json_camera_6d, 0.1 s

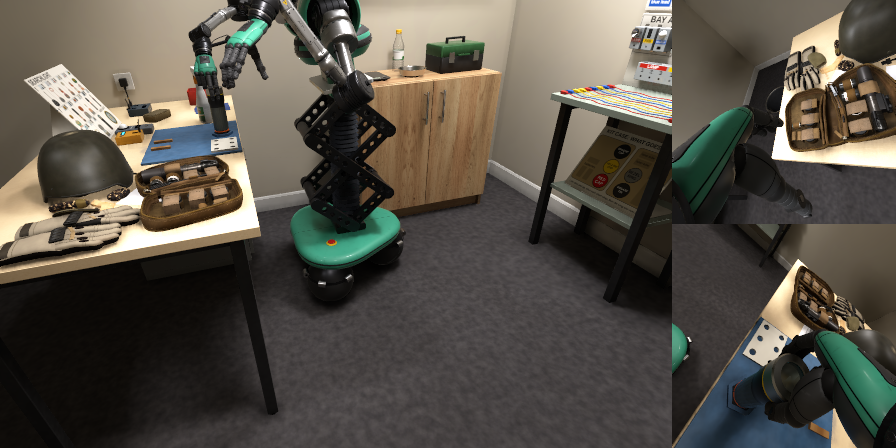R -445 -477 1439, 5 86 51, 26 48 -84, 52, tips 14 13 125, 24 81 125, 6 81 125, -10 42 57, -22 41 51. L -229 -370 997, 5 87 50, 69 -39 61, 96, tips 15 12 123, 21 -106 124, 4 -106 125, -12 -107 122, -28 -104 102. Base. Camera 1207, -5 -86 -51
{"right": {"position": [-0.445, -0.477, 1.439], "rotation": [0.964, -0.174, 0.202, 0.262, 0.481, -0.837], "gripper": 0.052, "thumb": [0.014, 0.013, 0.125], "index": [0.024, 0.081, 0.125], "middle": [0.006, 0.081, 0.125], "ring": [-0.010, 0.042, 0.057], "little": [-0.022, 0.041, 0.051]}, "left": {"position": [-0.229, -0.370, 0.997], "rotation": [-0.725, -0.309, 0.616, 0.687, -0.393, 0.611], "gripper": 0.096, "thumb": [0.015, 0.012, 0.123], "index": [0.021, -0.106, 0.124], "middle": [0.004, -0.106, 0.125], "ring": [-0.012, -0.107, 0.122], "little": [-0.028, -0.104, 0.102]}, "base": [0.000, 0.000, 0.000]}

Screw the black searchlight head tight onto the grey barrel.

{"right": {"position": [-0.443, -0.476, 1.439], "rotation": [0.995, -0.004, -0.100, -0.084, 0.506, -0.859], "gripper": 0.038, "thumb": [0.017, 0.030, 0.122], "index": [0.023, 0.072, 0.124], "middle": [0.006, 0.071, 0.123], "ring": [-0.011, 0.042, 0.057], "little": [-0.021, 0.041, 0.051]}, "left": {"position": [-0.229, -0.371, 0.997], "rotation": [-0.725, -0.308, 0.616, 0.687, -0.393, 0.612], "gripper": 0.096, "thumb": [0.015, 0.012, 0.123], "index": [0.021, -0.106, 0.124], "middle": [0.004, -0.106, 0.125], "ring": [-0.012, -0.107, 0.122], "little": [-0.028, -0.104, 0.102]}, "base": [0.000, 0.000, 0.000]}
